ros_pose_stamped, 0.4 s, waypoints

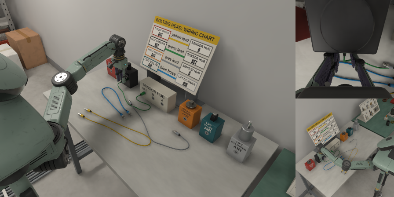R 827 273 65, 5 1 -100, -5 -100 -1, 26. Base. Camera 92 -593 801, 59 52 -62, 67 -74 1
pose: {position: {x: 0.8266, y: 0.2731, z: 0.0648}, orientation: {x: -0.999, y: 0.025, z: -0.023, w: 0.004}}
gripper: {position: 0.0259}
base: {forward: 0.0000, left: 0.0000, turn_left: 0.000}

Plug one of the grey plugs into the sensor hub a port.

pose: {position: {x: 0.7893, y: 0.2397, z: 0.1048}, orientation: {x: -0.994, y: -0.094, z: -0.060, w: 0.012}}
base: {forward: 0.0002, left: -0.0004, turn_left: 0.000}
